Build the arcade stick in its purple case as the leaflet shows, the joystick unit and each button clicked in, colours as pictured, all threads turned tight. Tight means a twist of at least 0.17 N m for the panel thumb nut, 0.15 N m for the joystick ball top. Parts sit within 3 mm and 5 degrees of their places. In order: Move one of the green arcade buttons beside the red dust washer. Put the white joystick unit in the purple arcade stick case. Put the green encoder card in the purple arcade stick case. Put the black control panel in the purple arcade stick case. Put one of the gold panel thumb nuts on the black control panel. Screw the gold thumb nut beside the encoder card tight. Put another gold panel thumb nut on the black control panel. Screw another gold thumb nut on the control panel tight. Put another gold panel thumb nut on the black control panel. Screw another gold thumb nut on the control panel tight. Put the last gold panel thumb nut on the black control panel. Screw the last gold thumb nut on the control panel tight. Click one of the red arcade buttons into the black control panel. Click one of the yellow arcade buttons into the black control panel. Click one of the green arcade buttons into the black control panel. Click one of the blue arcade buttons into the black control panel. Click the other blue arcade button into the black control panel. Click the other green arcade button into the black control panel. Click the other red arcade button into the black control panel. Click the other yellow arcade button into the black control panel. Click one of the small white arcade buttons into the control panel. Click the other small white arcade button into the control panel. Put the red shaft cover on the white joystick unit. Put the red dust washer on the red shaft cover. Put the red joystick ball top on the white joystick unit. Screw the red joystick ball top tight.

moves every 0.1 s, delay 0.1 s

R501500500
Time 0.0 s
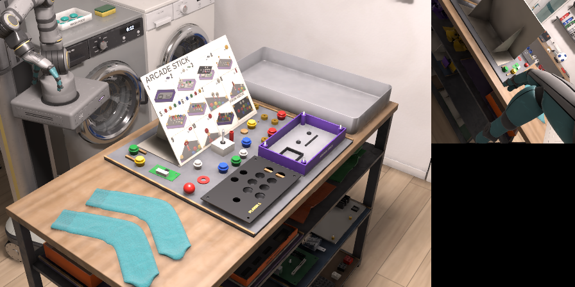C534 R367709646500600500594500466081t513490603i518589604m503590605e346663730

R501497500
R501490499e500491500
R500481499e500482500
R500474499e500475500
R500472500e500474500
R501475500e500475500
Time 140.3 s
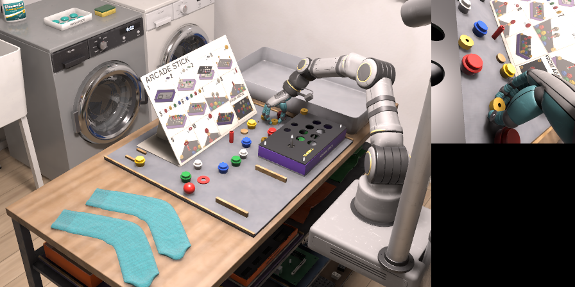C534 R554750661500600500400500491020t513521605i518553606m503553606e616676603

Rt500507498i500496498m500499498
Rt501513497i499493497m500498498
Rt501515496i499491497m500496498
hold
Rm500495498
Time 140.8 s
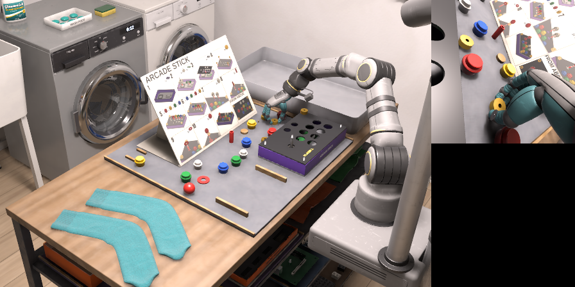C534 R554750661500600500400500491017t513523604i517552605m503553605e616676603

Ri500491497
hold
hold
R500491500
R500481500
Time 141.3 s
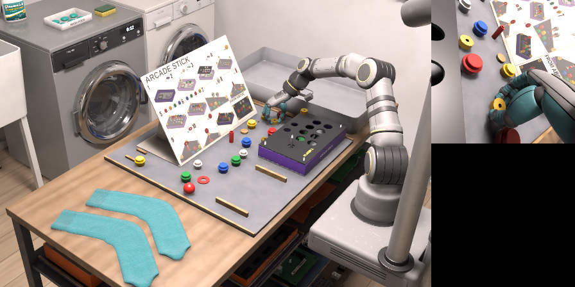C534 R554749661500600500400500491017t513523604i518552605m503552605e616676603

R500468500
R500460500
R500455500
R500454500
R500461500
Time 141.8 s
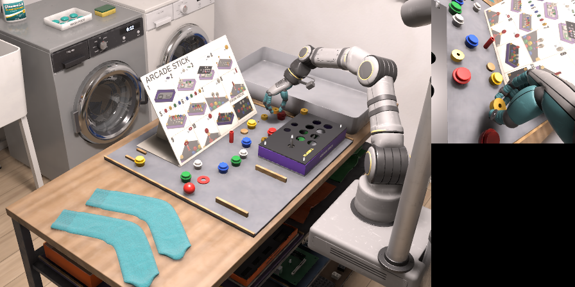C534 R554732661500600500400500491017t513523604i518552605m503552605e616671599

R499471500
R499483500
hold
hold
hold
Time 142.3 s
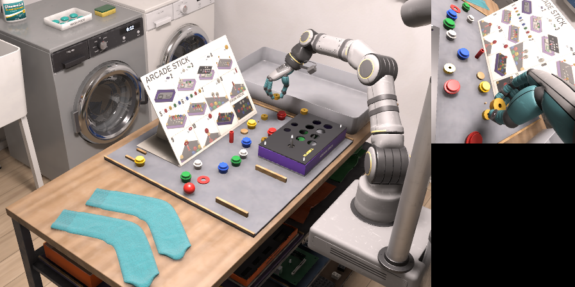C534 R554725661500600500400500491017t513523604i518552605m503552605e615669597

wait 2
B499503500
B494511500
B488524499
B481537499
B477548499
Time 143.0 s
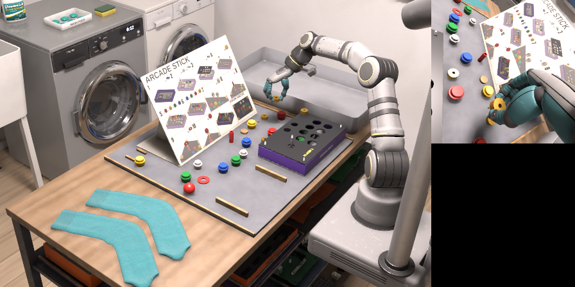C534 R553725653500600500400500491017t513523604i518552605m503552605e614669588

B473555499
B471558498
B470559498
B472557499
B475551499
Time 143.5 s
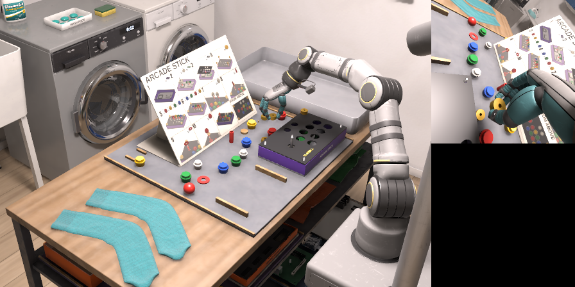C534 R548724621500600500400500492017t513523604i518552605m503552605e608669557

R500500501 B479542499
B484531499
B491518499
hold
hold
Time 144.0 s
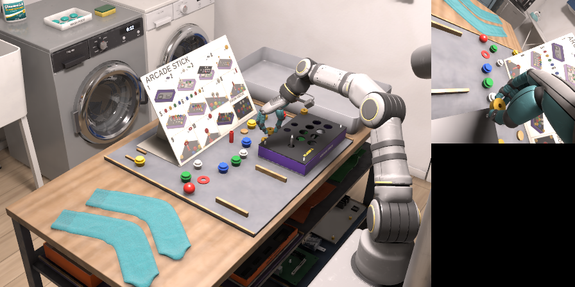C534 R545724607500600500400500492017t513523604i518552605m503552605e606669542

hold
hold
hold
R507498495500499500500
R515497490500498500500
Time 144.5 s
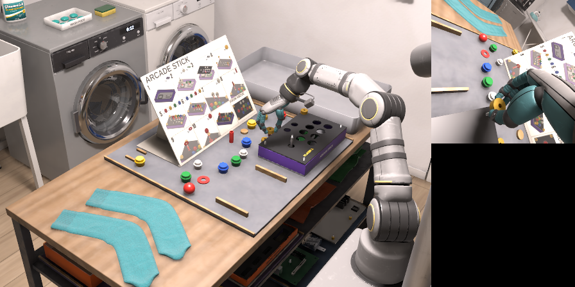C534 R546724606500600500400500491017t513523604i518552605m503552605e606669542

R526496482500496500500
R534496476500495500500
R539497473500495500500
R540500472499495500500
R539505473499495500500
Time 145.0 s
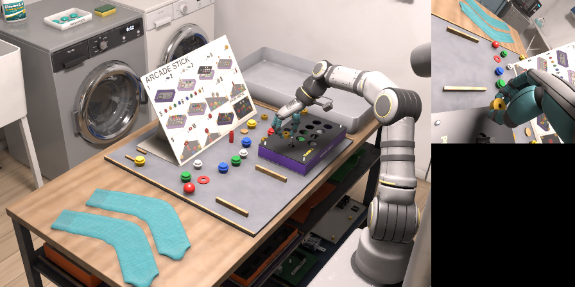C534 R560723597500600501401500485017t513523604i518552605m503552605e613661532

R536511474499494500500
R526518481500495500500
R515521490
R505516497
hold
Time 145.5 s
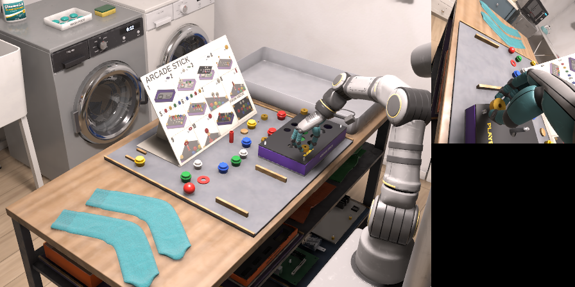C534 R571730589499600500402500479017t513523604i518552605m503552605e616658527

hold
R499500500
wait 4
R499500501
hold
hold
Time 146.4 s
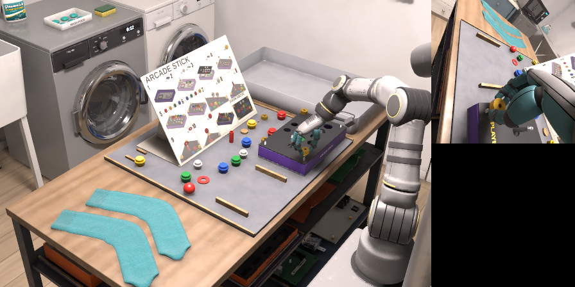C534 R570731589500600500402500479017t513523604i518552605m503552605e616658527

hold
R501506500
R502512499
R502515499
R501513500
R500508500
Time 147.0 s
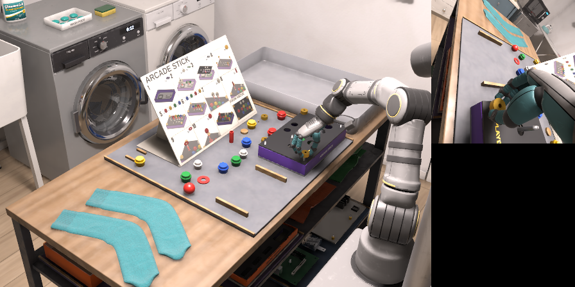C534 R571735589500600500402500479017t513523604i518552605m503552605e616659528

hold
hold
hold
R500498501
R500493501t500514496m501497500
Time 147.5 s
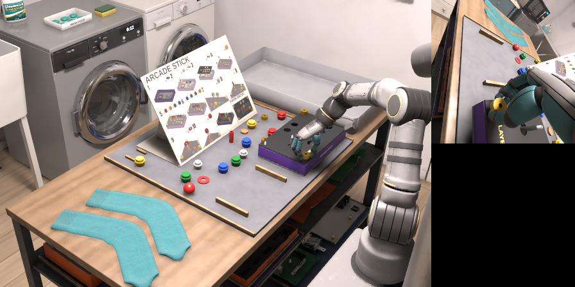C534 R571735589500600500402500479017t513522604i518551605m503552604e616659528

R500493501
hold
hold
Rt502513497m500494498
hold
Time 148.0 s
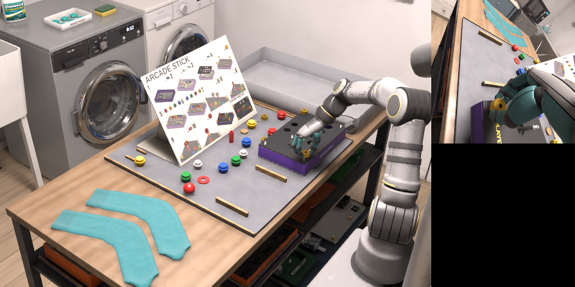C534 R571734589500600500402500479017t511523604i518551605m504553606e616658527

hold
R498503500
R497506500
R497509500
R498509501t503514497
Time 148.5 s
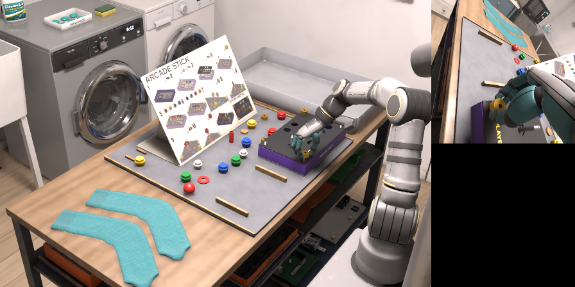C534 R570735589500600500402500479017t512523604i518551605m503553606e616659528

hold
R500503500
hold
hold
hold
R499502501500514500500
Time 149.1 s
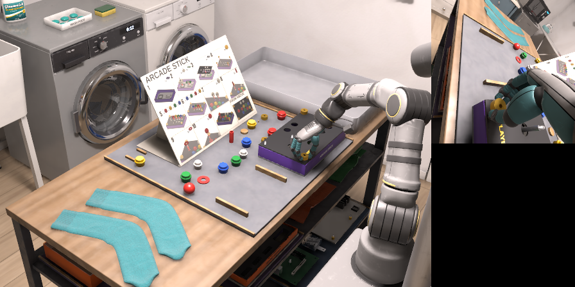C534 R570736589500600501402500479017t513523605i518551605m503552606e616659529

R499502501500528500500
R499501501500539500500
R500501501500541500500
R500502501500541500500
R500502501500541500500
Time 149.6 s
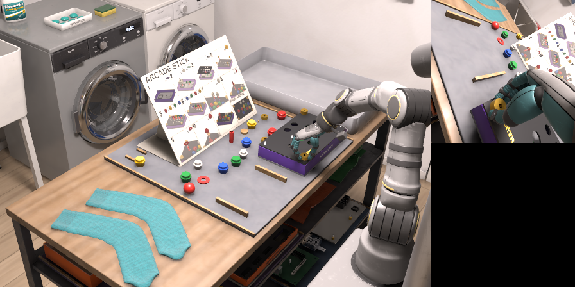C534 R570737589500600501404500530016t513523605i518551605m503552606e613654517

R500501501500541500500
R501501501500541500500
R501502501500542500500
R501502501500541500500
R501502501500538500500
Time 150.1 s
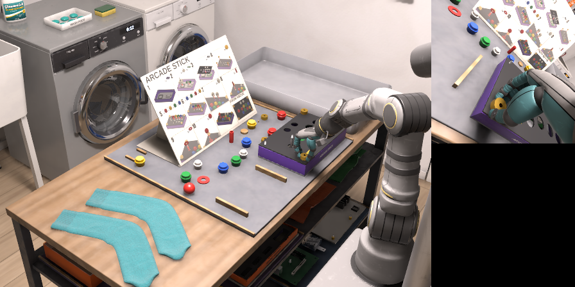C534 R570737590500600500440500580016t513524605i518552605m503553606e607651505

R501501501500533500500
R501501501500528500500t501508497i499494498m500496498
R501501501500518500500t500502500i500499500m500499500
Rt500499500i500501500m500501500
Rt500499500i500501500m500502500
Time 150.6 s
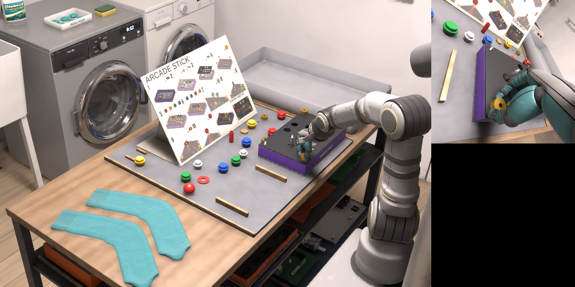C534 R570737590500600500472500596019t513522605i518553605m503554606e605650503

Rt500499500i500502500m500502500
Rt500498500i500502500m500503500
Rt500493500i500507500m500508500
Rt499494500i499508500m500507500
Rt499497500i499506500
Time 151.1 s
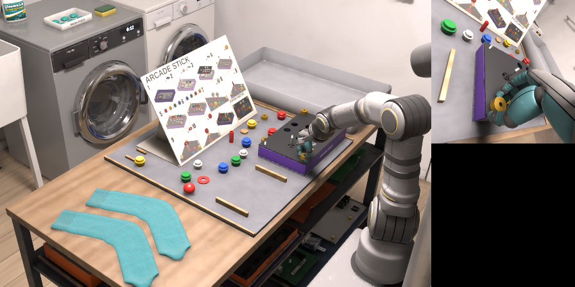C534 R570737590500600500473500596031t513517605i518559605m503561606e606650503

Rm500501499
Rt500501500
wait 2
R500500500499490499500
R500500500497479499500
R500499501497471498500
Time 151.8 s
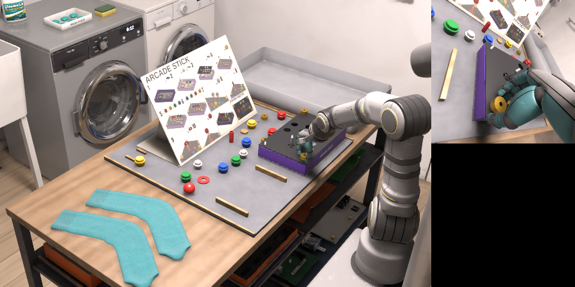C534 R570737590501600499463502593032t513517605i518562605m503562605e606650503

R499499502497469499500
R498498501496461497500
R498498501495448496500
R498498501495437494500e519511542
R499498500496432493500
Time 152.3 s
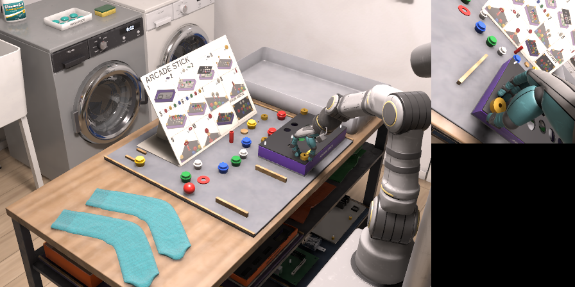C534 R570736590510599496409511540032t513517605i518562605m503562605e610653514

R499498499498432492500
R499498498500432492500
R500499498501432493500
R501499498501432496500
R502500498500432498500
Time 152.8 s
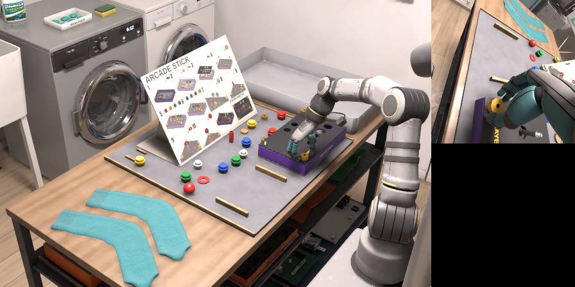C534 R570735589518598511415521451032t513517605i518562605m503562605e614661532

R501500498500432500500
R502500499500432500500
R502500499500432500500
R502500500500432499500
R502500500500433499500t500501500i500499500e492508508
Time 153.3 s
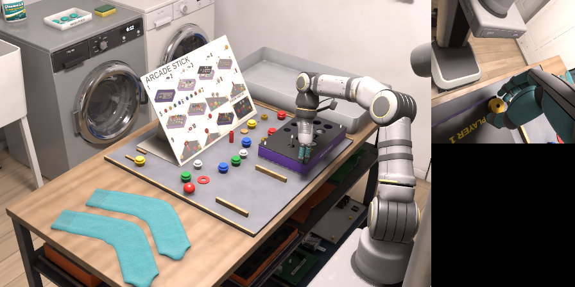C534 R571736589500598521500521402032t513517605i518562605m503562605e610669542

R501499501500447500500t500506500i500495500m500495500
R501499500500469500500
Rt500505500i500495500
Ri500495500m500495500
Rt500501499i500497500m500498500
